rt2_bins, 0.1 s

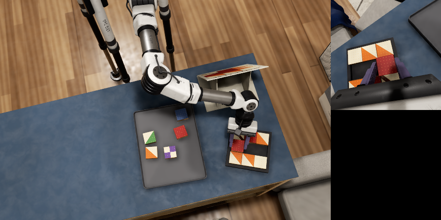R 873 1 48, 39 -39 -83, -72 -69 -1, 49. Base. Camera 1032 -360 1433, -32 14 -94, 58 81 -7

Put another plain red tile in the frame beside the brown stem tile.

0 128 128 124 128 128 128 168 128 128 128
